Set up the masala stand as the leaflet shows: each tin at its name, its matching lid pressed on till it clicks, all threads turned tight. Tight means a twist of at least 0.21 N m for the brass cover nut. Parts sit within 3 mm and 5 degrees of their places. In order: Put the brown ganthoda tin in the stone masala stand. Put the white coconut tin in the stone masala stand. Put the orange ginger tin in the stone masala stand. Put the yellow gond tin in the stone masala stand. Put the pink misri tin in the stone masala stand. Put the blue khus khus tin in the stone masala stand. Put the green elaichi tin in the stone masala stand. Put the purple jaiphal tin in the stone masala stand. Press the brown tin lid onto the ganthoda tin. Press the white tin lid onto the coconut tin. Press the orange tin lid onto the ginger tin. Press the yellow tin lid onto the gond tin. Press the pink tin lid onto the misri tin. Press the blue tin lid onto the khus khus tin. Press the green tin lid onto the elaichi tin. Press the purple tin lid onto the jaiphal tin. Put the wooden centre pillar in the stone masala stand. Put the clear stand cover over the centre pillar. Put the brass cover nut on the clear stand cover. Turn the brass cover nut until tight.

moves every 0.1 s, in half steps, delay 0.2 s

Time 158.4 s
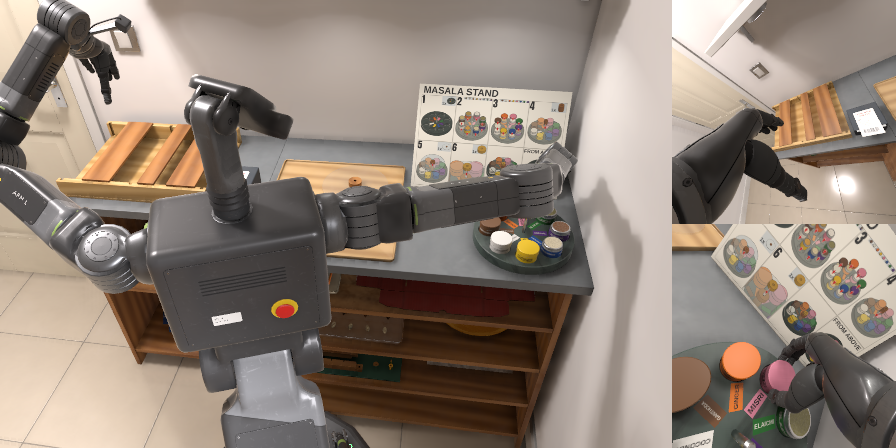C541 R612744550500600496490504599044t516517624i523575625m506576625r490543555l478542551e581668465 L362644543500600500518500402096t515512623i521394624m504394625r487393622l472396602e327644470

Rt501531491i499485497m500484495
Rt501531492i499486497m500484496
Rt502533491i498484497m500483495
Rt503537489i497482496m500481494
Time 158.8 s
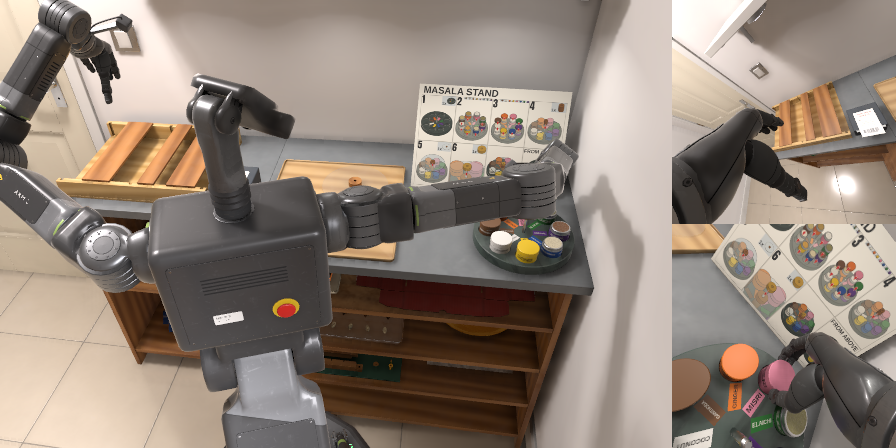C541 R612742549500600496490504599044t515517624i524575625m506577625r490543555l478542551e581667464 L362644543500600500518500402096t515512623i521394624m504394625r487393622l472396602e326644470

R500500500t501519496i499491498m500490497
R498506499t500499500i501500500m500499500
R499510497t500499500i500501500m500501500
R496508499t500499500i500501500m500501500
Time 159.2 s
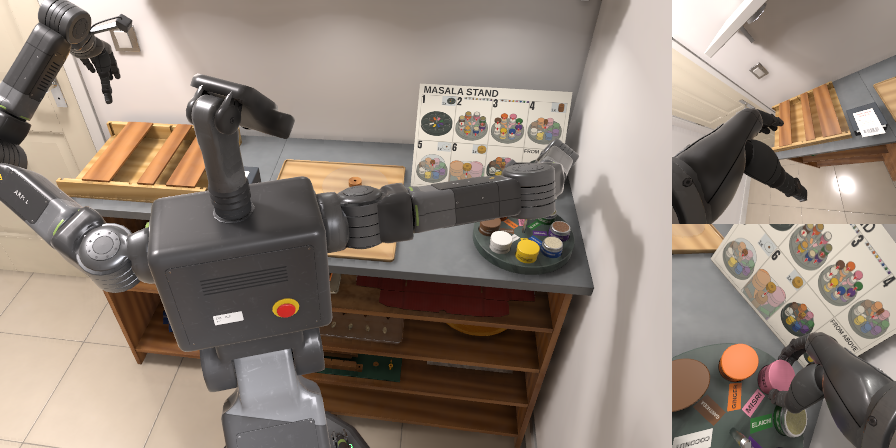C541 R612743550500600496490504599046t515516624i524576625m506577625r490543555l478542551e581667465 L363644543500600500518500402096t515512623i521394624m504394625r487393622l472396602e326644470

R498504499t500499500i500502500m500502500
Rt500498500i500502500m500502500
R498494499t500492500i500508500m500508500r500499504l500499503
R498488499i499508500
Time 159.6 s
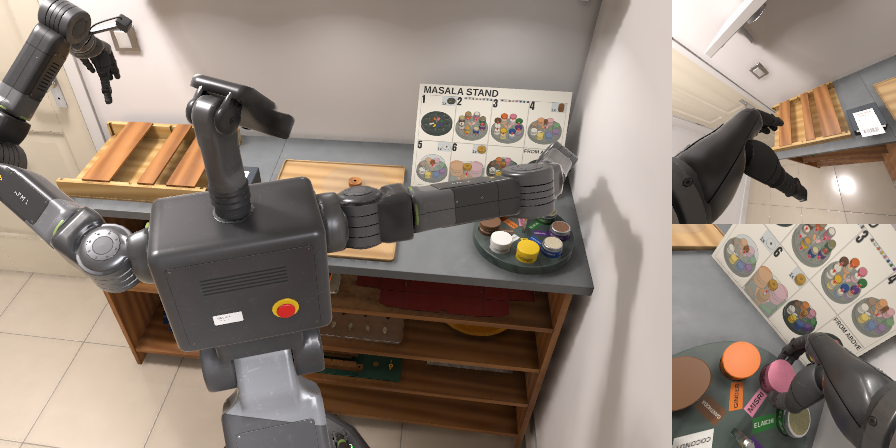C541 R612744549500600495490505599050t515514624i524578625m506579625r490543555l478542551e581668465 L363644543500600500518500402096t515512623i521394624m504394625r487393622l472396602e326644470

R494474500t500496500i499505500m500504500r500498506l501498506
R484462499r500499504l501499503
R459458496500496500500t500501500m500499500r500500504l500500503
R426470494500494500500r500500502l500500502
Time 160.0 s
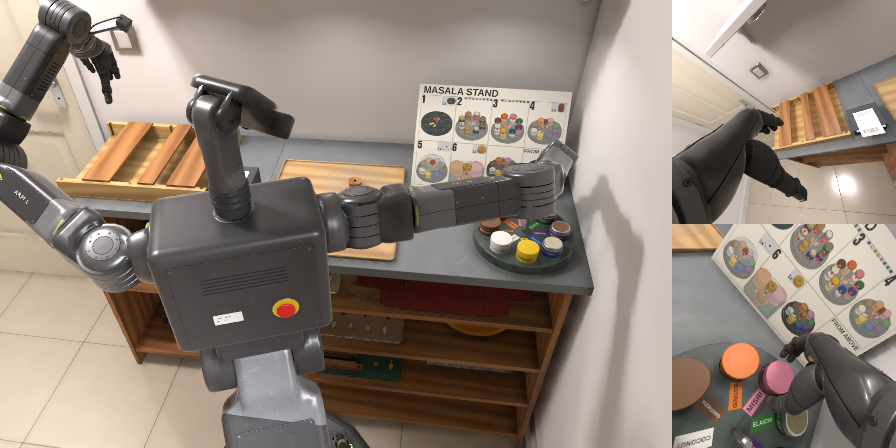C541 R612742549500600495490505599064t515507624i524586625m506586625r490541561l478540556e581667465 L363644543500600500518500402096t515512623i521394624m504394625r487393622l472396602e326644470

R388484493500490500500r500500502
R357492491502488501500r500500502e504486457
R341496490502486501500r500500502l501500501
R332498489502484501500r500499501
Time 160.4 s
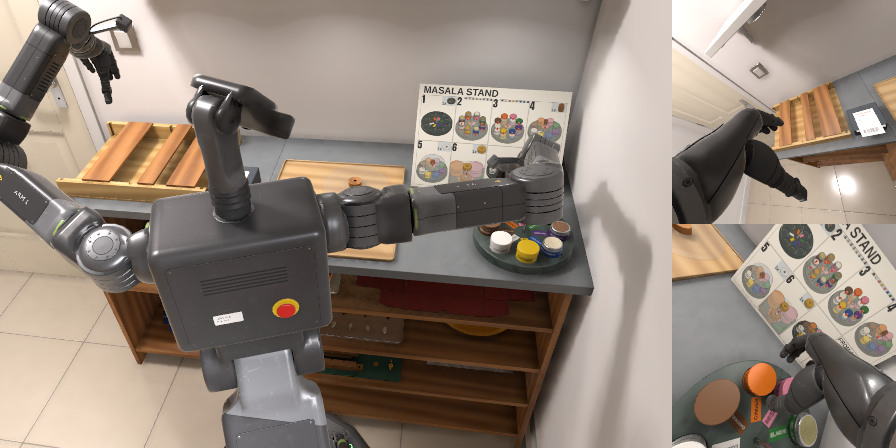C541 R593737548501600496485504599063t515508624i523586625m506585625r490541565l478540558e582663455 L363644543500600500518500402096t515512623i521394624m504394625r487393622l472396602e326644470

R328498490500484500500r500499501
R328498490499484502500l500499501
R328498490499484502500
R332498491501486503500
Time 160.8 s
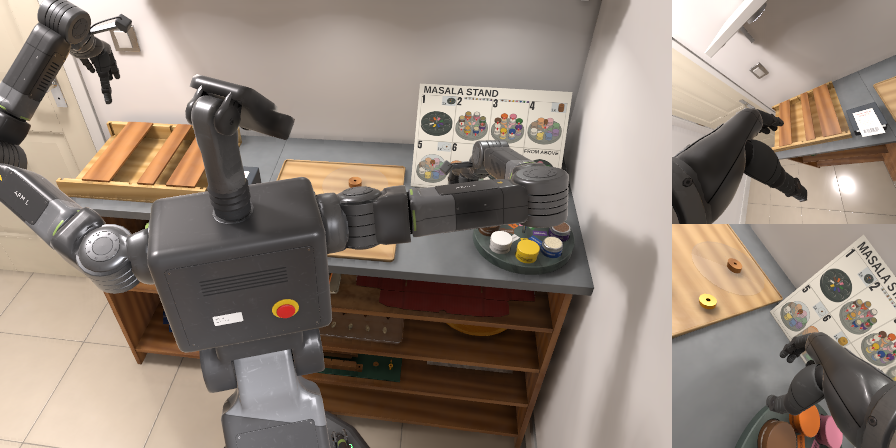C541 R565737546502600497476504597063t515508624i523586625m506585625r490540566l479540559e582661453 L363644543500600500518500402096t515512623i521394624m504394625r487393622l472396602e327644470

R328502490501486503500
R331508488500486500500
R339522489500486500500
R353538492502486501500
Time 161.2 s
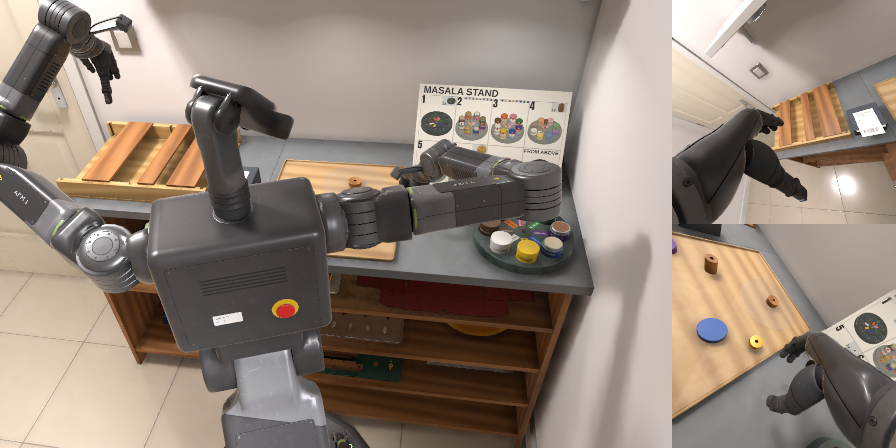C541 R533737544501600497466503594063t515508624i523586625m506585625r490540566l479539560e582663459 L363644543500600500518500402096t515512623i521394624m504394625r487393622l472396602e327644471

R377548494501488503500
R405550493499492502500e473542571
R436538495500494500500e477526554
R465522497e485516531
